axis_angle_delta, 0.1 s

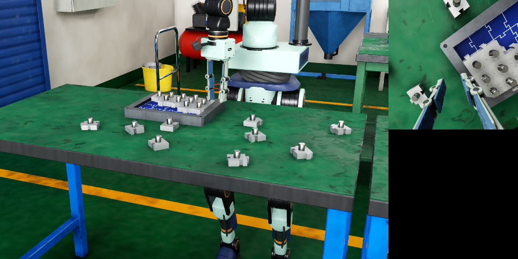R 380 -45 88, 0 0 -100, -33 -94 0, 37. Base. Camera 1763 445 480, -87 -36 -33, -38 92 0

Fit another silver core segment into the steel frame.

position: 0.5 5.6 0.1; rotation: 0.03 -0.02 1.00 13.0
base: 0.0 0.0 0.0
